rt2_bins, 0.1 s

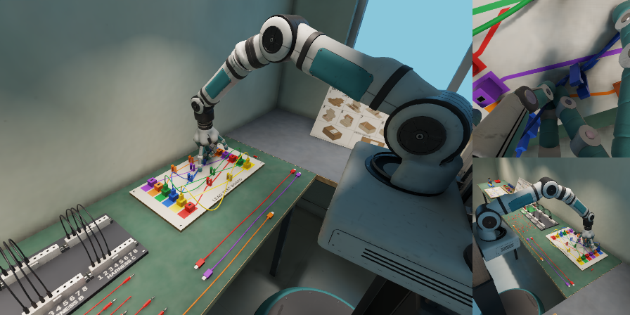R 698 -186 800, -1 -14 -99, 100 -6 0, 0, tips 0 -6 148, 89 -29 145, 6 4 150, -6 3 150, -89 -29 145. Base. Camera 162 532 1367, 41 -74 -54, -85 -52 7

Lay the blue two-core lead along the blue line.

0 128 128 128 128 128 128 255 128 122 130 132 127 126 132 133 130 124 133 131 123 127 125 128 128 128
